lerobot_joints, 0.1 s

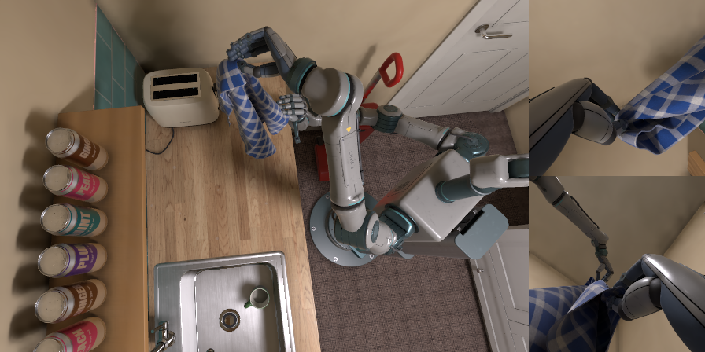R joints 66 -5 113 54 70 -82 -149, 573 196 506, 35 73 59, -41 -44 80, 0, tips 16 42 123, 22 54 121, 5 48 124, -13 47 120, -28 50 106. L joints 156 28 62 50 -66 -71 -31, 619 302 824, 66 70 -26, -74 68 -4, 0, tips 19 -44 121, 21 -58 122, 7 -49 124, -13 -48 119, -28 -50 106. Torso joints 791. Camera 313 505 1358, 16 -15 -98, -68 -74 0
{"right_j1.pos": 66.4, "right_j2.pos": -4.8, "right_j3.pos": 113.1, "right_j4.pos": 54.0, "right_j5.pos": 69.7, "right_j6.pos": -82.5, "right_j7.pos": -149.4, "right_grip.pos": 0, "right_thumb_x.pos": 16.1, "right_thumb_y.pos": 41.9, "right_thumb_z.pos": 122.9, "right_index_x.pos": 22.0, "right_index_y.pos": 54.1, "right_index_z.pos": 120.9, "right_middle_x.pos": 5.2, "right_middle_y.pos": 48.2, "right_middle_z.pos": 123.5, "right_ring_x.pos": -12.7, "right_ring_y.pos": 47.4, "right_ring_z.pos": 119.7, "right_little_x.pos": -27.7, "right_little_y.pos": 50.0, "right_little_z.pos": 106.0, "left_j1.pos": 156.5, "left_j2.pos": 27.5, "left_j3.pos": 62.3, "left_j4.pos": 50.0, "left_j5.pos": -66.2, "left_j6.pos": -71.2, "left_j7.pos": -31.1, "left_grip.pos": 0, "left_thumb_x.pos": 19.1, "left_thumb_y.pos": -44.0, "left_thumb_z.pos": 121.4, "left_index_x.pos": 21.1, "left_index_y.pos": -58.2, "left_index_z.pos": 121.9, "left_middle_x.pos": 6.6, "left_middle_y.pos": -49.0, "left_middle_z.pos": 123.8, "left_ring_x.pos": -12.6, "left_ring_y.pos": -47.7, "left_ring_z.pos": 119.4, "left_little_x.pos": -28.1, "left_little_y.pos": -50.4, "left_little_z.pos": 106.0, "t1.pos": 790.9}

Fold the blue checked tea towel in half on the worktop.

{"right_j1.pos": 70.4, "right_j2.pos": 2.7, "right_j3.pos": 109.0, "right_j4.pos": 59.7, "right_j5.pos": 66.3, "right_j6.pos": -76.3, "right_j7.pos": -147.0, "right_grip.pos": 1, "right_thumb_x.pos": 20.2, "right_thumb_y.pos": 76.4, "right_thumb_z.pos": 102.4, "right_index_x.pos": 19.5, "right_index_y.pos": 35.2, "right_index_z.pos": 112.9, "right_middle_x.pos": 5.0, "right_middle_y.pos": 38.3, "right_middle_z.pos": 117.9, "right_ring_x.pos": -12.7, "right_ring_y.pos": 47.4, "right_ring_z.pos": 119.7, "right_little_x.pos": -27.6, "right_little_y.pos": 50.8, "right_little_z.pos": 106.0, "left_j1.pos": 152.0, "left_j2.pos": 28.3, "left_j3.pos": 62.5, "left_j4.pos": 45.2, "left_j5.pos": -64.1, "left_j6.pos": -68.6, "left_j7.pos": -34.9, "left_grip.pos": 0, "left_thumb_x.pos": 19.7, "left_thumb_y.pos": -73.7, "left_thumb_z.pos": 102.8, "left_index_x.pos": 20.0, "left_index_y.pos": -43.0, "left_index_z.pos": 116.8, "left_middle_x.pos": 5.6, "left_middle_y.pos": -37.3, "left_middle_z.pos": 117.6, "left_ring_x.pos": -12.6, "left_ring_y.pos": -48.5, "left_ring_z.pos": 119.4, "left_little_x.pos": -28.0, "left_little_y.pos": -50.4, "left_little_z.pos": 106.0, "t1.pos": 790.9}
